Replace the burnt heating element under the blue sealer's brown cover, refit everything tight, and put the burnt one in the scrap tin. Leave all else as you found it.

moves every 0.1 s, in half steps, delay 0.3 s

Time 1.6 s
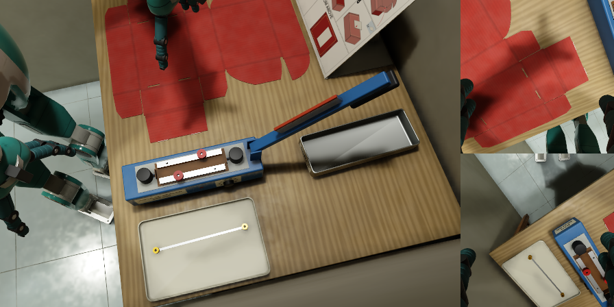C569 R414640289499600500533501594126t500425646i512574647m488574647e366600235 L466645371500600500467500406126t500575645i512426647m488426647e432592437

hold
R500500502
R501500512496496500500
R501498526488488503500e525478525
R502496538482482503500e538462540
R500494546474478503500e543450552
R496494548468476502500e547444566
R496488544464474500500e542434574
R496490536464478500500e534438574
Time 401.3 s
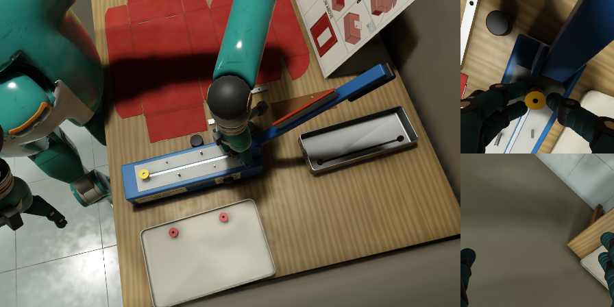C569 R410635264476587458552548570126t500425646i512574647m488574647e361575249 L494684321500600499572499430019t500518645i512482646m488483646e505615395

L498500498500562500500t500501500i500501500m500499500
L498500498502592500500t500496498i500503499m500502499
L498500500502602498500t500492497i500505498m500505498
L498500500500604498500t500489496i500508497m500508497
L498500500500604500500t500493498i500504499m500505499
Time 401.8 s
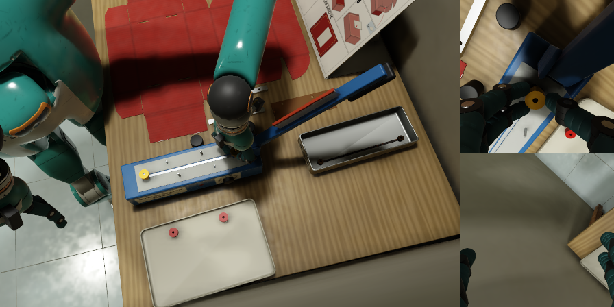C569 R410635264476587458552548570126t500425646i512574647m488574647e361575249 L494684321500600499563499422015t500517646i512484647m488485646e505616395

L498500500500582500500t500497499i500502499m500502499
L498498500500544500500t500501500i500499500m500499500
L500500500500492500500t500502500i500498500m500498500
L502500500500438500500t500503500i500497500m500497500e500494500
L502500500500406500500i500498500
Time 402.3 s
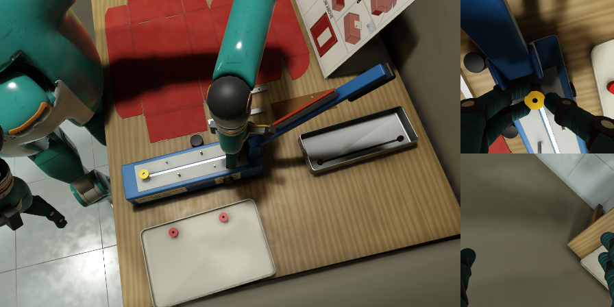C569 R410635264476587458552548570126t500425646i512574647m488574647e361575249 L494684321500600499482499402014t500516645i512485646m488485646e505616394

L502498502500396500500m500499500
L502500502498396502500
L502500502498396502500t500501500m500499500
L500500502500418500500t500495500i500504500m500504500
L500500500500456500500t500495500
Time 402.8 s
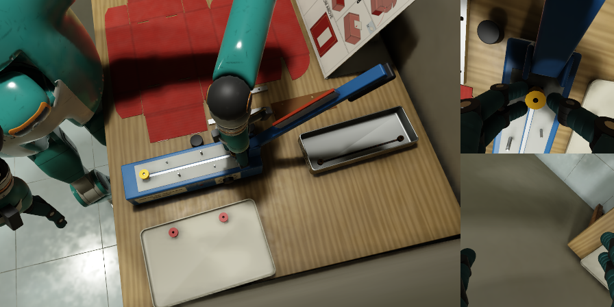C569 R410635264476587458552548570126t500425646i512574647m488574647e361575249 L494684321500600499557499418019t500519645i512482646m488483646e505616395

L500500498500510500500i500504500
L500500498500562500500t500499500i500501500m500499500
L498502498500594500500t500495498i500503499m500502499
L498500500502602498500t500492497i500506498m500505498
L498500500502604498500t500489495i500508497m500508497
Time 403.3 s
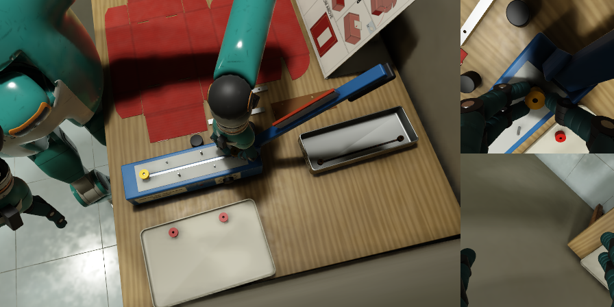C569 R410635264476587458552548570126t500425646i512574647m488574647e361575249 L494684321500600499570499428014t500516646i512485647m488485646e505616395

L496500500500606498500t500493497i500505498m500505499e500492498
L498500500500582500500t500497499i500502500m500502500
L498500500500542500500t500501500i500499500m500499500
L500500500500490500500t500502500i500498500m500498500
L500500500500438500500t500503500i500497500m500497500
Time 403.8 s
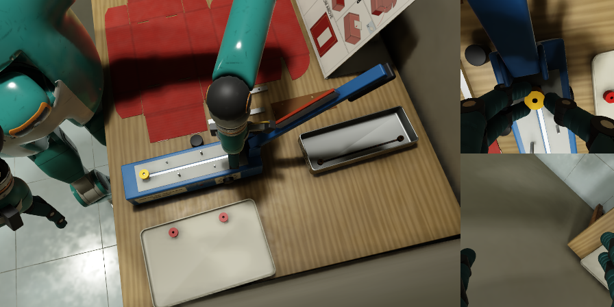C569 R410635264476587458552548570126t500425646i512574647m488574647e361575249 L494684321500600499487499401012t500515645i512486646m488486646e505615394

L502500500500406502500t500503500i500497500m500497500
L502500502498396502500m500499500
L502500502498396500500
L502500502500396500500t500501500m500499500
L502500500500418502500t500495500i500505500m500504500e502496498
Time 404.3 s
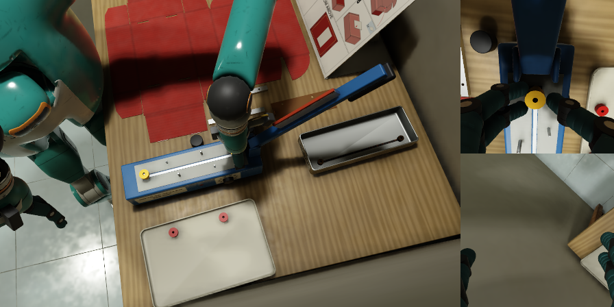C569 R410635264476587458552548570126t500425646i512574647m488574647e361575249 L494684321500600499540499408020t500519645i512482647m488482646e505616395

L500500500500458502500t500495500
L500500500500486500500t500495500i500505500
Lt500501500i500501500m500504500
Lt500497499i500503499m500502500
Lt500492497i500506497m500505498
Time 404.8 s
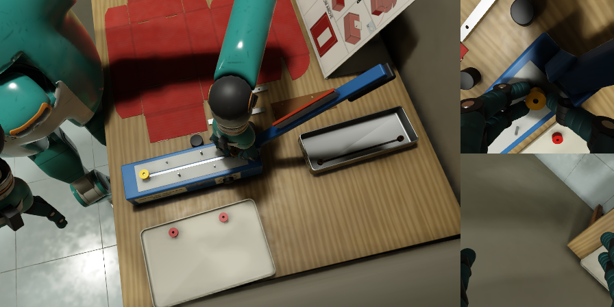C569 R410635264476587458552548570126t500425646i512574647m488574647e361575249 L494684321500600500584500446015t500517646i512485647m488485647e505616395

Lt500490497i500507498
L500500500500524500500i500506498m500505498
L500498500500566500500t500491497i500507498m500506498
L498498498500594500500
L498500498500602498500
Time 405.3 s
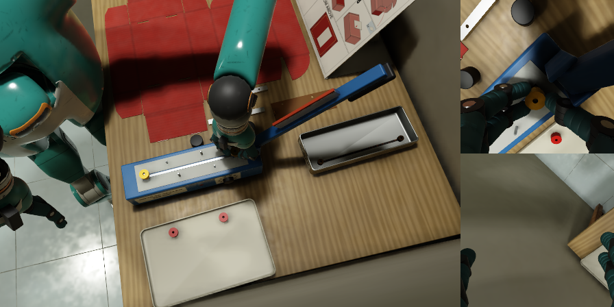C569 R410635264476587458552548570126t500425646i512574647m488574647e361575249 L494684321500600500580500440012t500515646i512486647m488486646e505616395

L496500500500604498500
L496498500500604498500
L498500500502582500500t500496498i500503499m500503499
L498500500502544500500t500499500i500501500m500499500
L498498500500492500500t500501500i500498500m500498500
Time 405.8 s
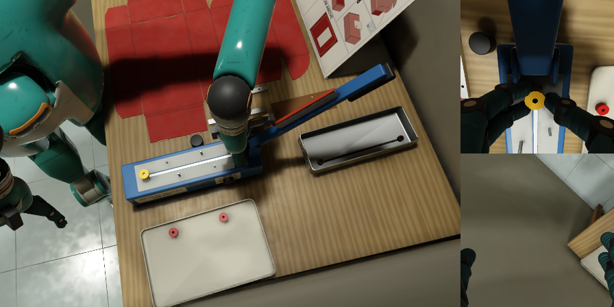C569 R410635264476587458552548570126t500425646i512574647m488574647e361575249 L494684321500600499501499400012t500515646i512486647m488486646e505616395

L500500500498438500500t500503500i500497500m500497500
L502500500498406500500t500504500i500496500m500496500e498496502
L502500500500396502500
L502498502500396502500m500499500
L500504504500396502500
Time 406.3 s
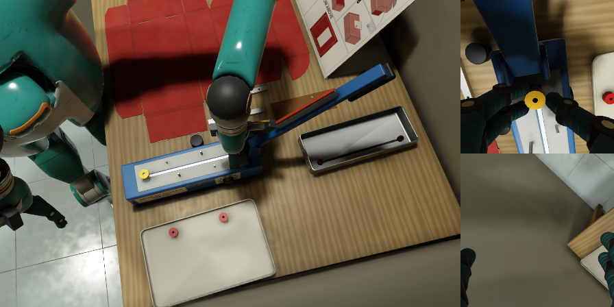C569 R410635264476587458552548570126t500425646i512574647m488574647e361575249 L494684321500600499512499401017t500518646i512483647m488484646e505616394

L502500500500418500500t500493499i500506499m500505500
L502500500500458500500
L500500500500510500500i500506500m500505500
L498500500500562500500t500498499i500501499m500501499
L498500498500594498500t500494497i500504498m500504498
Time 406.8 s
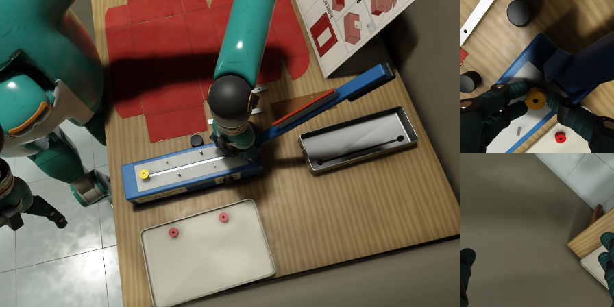C569 R410635264476587458552548570126t500425646i512574647m488574647e361575249 L494684321500600500583500444015t500516646i512484647m488484647e505616395

L498500498500602498500t500490496i500507497m500506498
L498500498500604500500t500489496i500507498m500507498
L496498500500606500500i500507498e502490498
L498498500500582498500t500495498i500503499m500503499
L498500500500542498500t500501500i500500499m500499500
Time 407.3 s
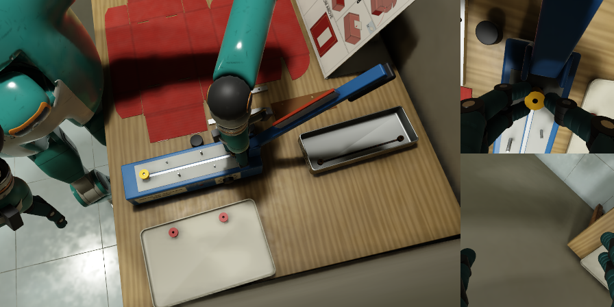C569 R410635264476587458552548570126t500425646i512574647m488574647e361575249 L494684321500600499529499404012t500515645i512486646m488486646e505616395

L500498500500490500500t500502500i500498500m500498500
L500500500500438502500t500503500i500497500m500497500
L502500502500406502500t500503500
L502500502500396500500
L502500502500396500500
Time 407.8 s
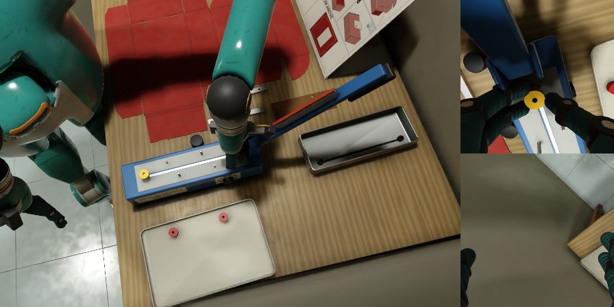C569 R410635264476587458552548570126t500425646i512574647m488574647e361575249 L494684321500600499503499400016t500517645i512484646m488484646e505615394

L502500500500396502500
L502500500500418502500t500495500i500505500m500504500
L500500500500458500500
L500500500500510498500t500495500m500505500
L500500500500562498500t500498499i500501499m500501499
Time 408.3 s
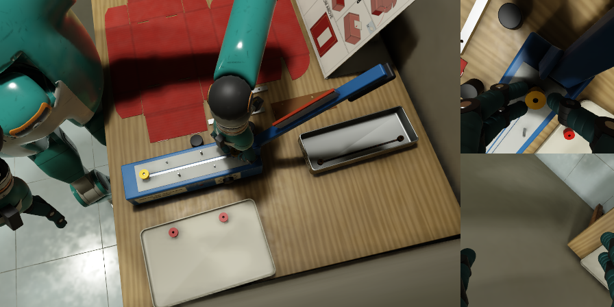C569 R410635264476587458552548570126t500425646i512574647m488574647e361575249 L494684321500600500580500440018t500518645i512483646m488483646e505616395

L498500498500594500500t500494497i500505498m500504498e500492500
L498500498500604500500t500490495i500507497m500506497
L498500500500604498500t500490496i500507497m500506498
L498500500500604498500i500508497m500507498
L498500500502582500500t500495498i500504499m500503499
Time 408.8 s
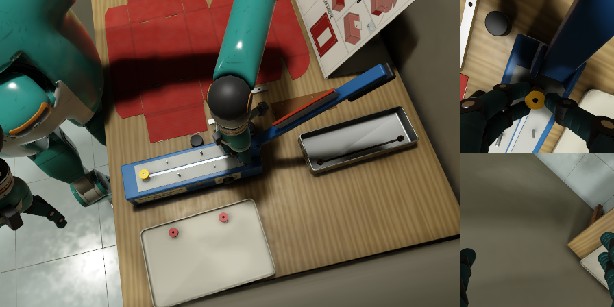C569 R410635264476587458552548570126t500425646i512574647m488574647e361575249 L494684321500600499538499407012t500515645i512485646m488486646e505615394

L498500500502544500500t500501500i500499500m500499500
L500500500500490500500t500502500i500498500m500498500
L502500500498438500500t500503500i500497500m500497500
L502500502498406500500
L502500502500396502500e500496500
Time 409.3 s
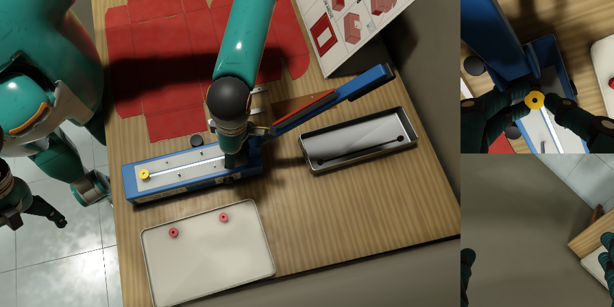C569 R410635264476587458552548570126t500425646i512574647m488574647e361575249 L494684321500600500487500401014t500516645i512484646m488485646e505616394

L502500500500396502500
L502498500500396500500
L500500502500418500500t500496500i500504500m500504500
L500500502498458500500
L500500500500510500500t500501500i500504500
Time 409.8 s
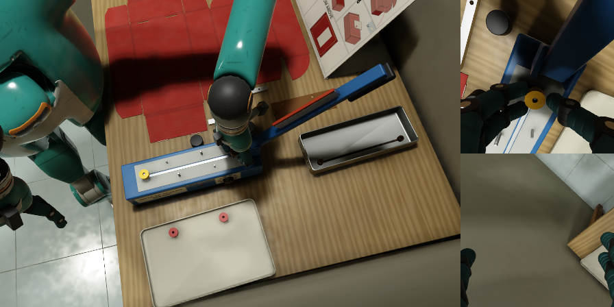C569 R410635264476587458552548570126t500425646i512574647m488574647e361575249 L494684321500600500565499424018t500518645i512482646m488483646e505615394

L500500500500562500500t500499500i500501500m500501500
L498500498500594500500t500494498i500503499m500503499
L498500498500604498500t500490496i500506497m500506497
L498500498502604498500t500490496i500507497m500507497
L498500500502604498500i500508498m500507498
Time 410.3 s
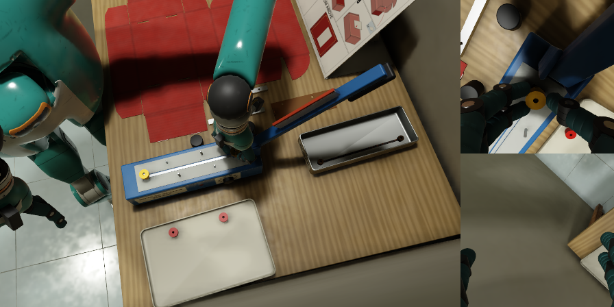C569 R410635264476587458552548570126t500425646i512574647m488574647e361575249 L494684321500600499555499416014t500516645i512485647m488486646e505616395

L498500500500582500500t500496499i500503499m500503499
L498500500500542500500t500501500i500499500m500499500
L500500500500490500500t500502500i500498500m500498500
L502500500500438500500t500503500i500497500m500497500e500494500
L502500500500408502500
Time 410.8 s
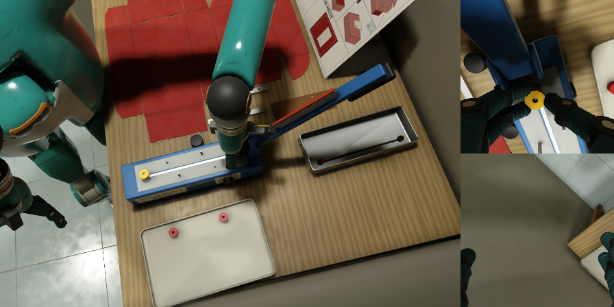C569 R410635264476587458552548570126t500425646i512574647m488574647e361575249 L494684321500600499483499401012t500515645i512486646m488486646e505616394

L502500500498396502500t500501500
L502502502500396502500
L502500502500396500500
L500498502500418500500t500496501i500504501m500503501
L500498500500456500500
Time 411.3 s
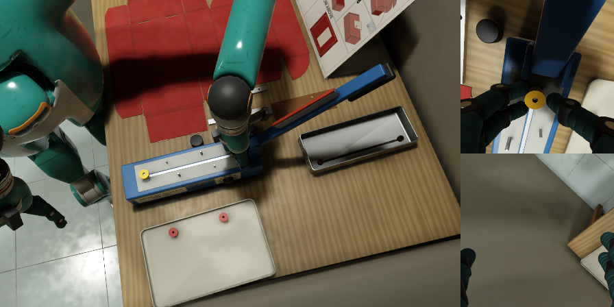C569 R410635264476587458552548570126t500425646i512574647m488574647e361575249 L494684321500600499557500418018t500518645i512483646m488483646e505616395

L500500500500486500500t500499500i500505500m500504500
Lt500498499i500502499m500501499
Lt500494498i500505498m500504499
Lt500490496i500507497m500506498
Lt500488495i500509497m500508497
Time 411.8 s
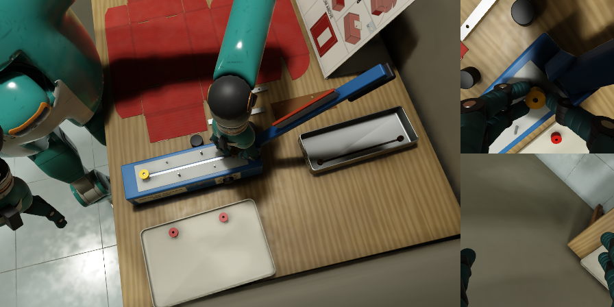C569 R410635264476587458552548570126t500425646i512574647m488574647e361575249 L494684321500600500584500445015t500517646i512485647m488485647e505616395

L500500500500522500500
L500500500500564500500t500489496
L498500498500594500500
L498500498500604498500
L498500500500604498500
